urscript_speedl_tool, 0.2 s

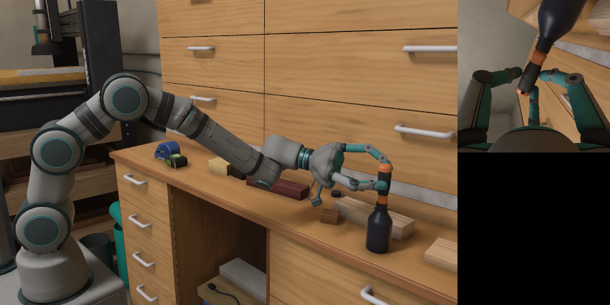R 369 336 871, 86 11 -50, 51 -12 85, 38, tips 0 -37 179, 20 12 177, -22 14 178. Camera 525, -1 29 96, 100 2 0

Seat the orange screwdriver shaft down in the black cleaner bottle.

speedl(in_tool([0.000, 0.000, 0.000, 0.00, 0.00, 0.00]), a=5)
rq_move(144)
set_thumb([0.000, -0.054, 0.000])
set_index([0.073, 0.039, 0.004])
set_middle([-0.072, 0.040, -0.001])
